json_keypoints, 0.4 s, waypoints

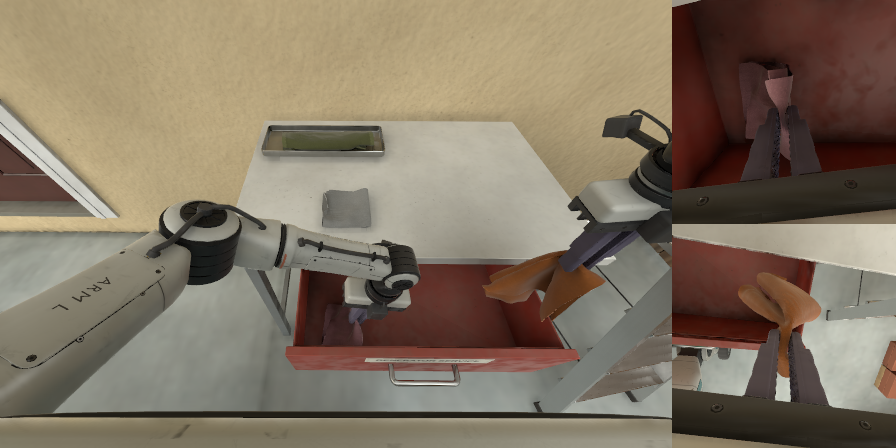R 355 -389 962, 0 -14 -99, -1 -99 14, 12. L 355 -50 690, -1 21 -98, 0 -98 -21, 10. Base. Head 0 52. Camera 145 0 1329, 62 0 -79, 0 -100 0
{"right": {"points": [354.2, -372.8, 1081.3, 354.7, -373.1, 960.2, 354.5, -405.0, 964.6]}, "left": {"points": [355.3, -75.6, 806.7, 354.6, -64.8, 686.3, 354.7, -35.1, 692.8]}, "base": [0.0, 0.0, 0.000], "head": [0.002, 0.907]}

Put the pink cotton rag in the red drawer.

{"right": {"points": [354.2, -372.9, 1081.3, 354.6, -375.8, 960.6, 354.4, -402.3, 964.2]}, "left": {"points": [355.2, -80.5, 802.0, 354.6, -68.4, 681.9, 354.7, -43.3, 687.2]}, "base": [-0.1, 0.0, 0.000], "head": [0.002, 0.908]}
